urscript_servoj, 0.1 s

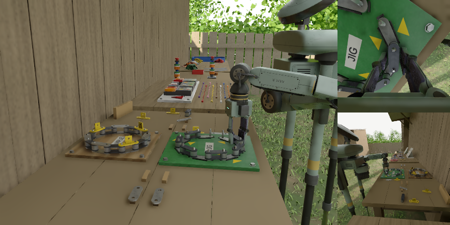R joints -115 102 68 132 66 97 52, 453 232 35, 0 0 -100, -96 -30 0, 34. Torso joints 575. Base. Camera 705 1310 412, 0 -97 -25, -100 0 0
servoj([-2.0028, 1.7808, 1.1932, 2.3056, 1.1570, 1.6962, 0.9010])
rq_move(183)
set_torso([0.575])
set_base([0.000, 0.000, 0.0000])

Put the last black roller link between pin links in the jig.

servoj([-2.0017, 1.7906, 1.1720, 2.2940, 1.1370, 1.7082, 0.9032])
set_base([0.000, 0.000, 0.0002])
